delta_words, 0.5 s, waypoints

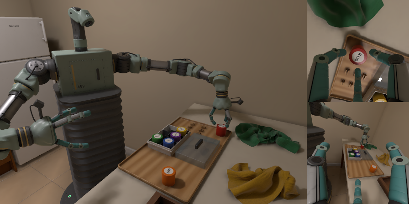R -252 318 599, 78 7 63, 59 27 -76, 142, tips 0 -82 147, 71 41 147, -71 41 147. L 372 501 946, 12 99 -4, 27 -7 -96, 65, tips 0 40 147, 35 -20 146, -35 -20 147. Base. Camera 1384, 0 37 93, 100 1 0

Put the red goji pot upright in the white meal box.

R left 1 tipaway 0 L left 1 down 21 near 1 tipaway 2 tipleft 7 open 1t500499500i499500500m501500500 B500500500
